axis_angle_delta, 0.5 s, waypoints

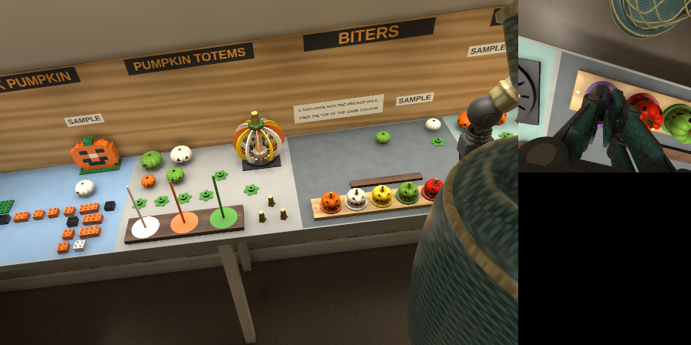R 417 -417 99, -1 1 -100, 47 88 0, 8. Base. Camera -132 529 1054, 67 -32 -67, -52 -85 -12

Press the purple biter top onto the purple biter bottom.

position: 0.1 -0.1 -1.0; rotation: -0.50 0.52 0.69 0.4; gripper: 0.7
base: 0.0 0.0 0.0
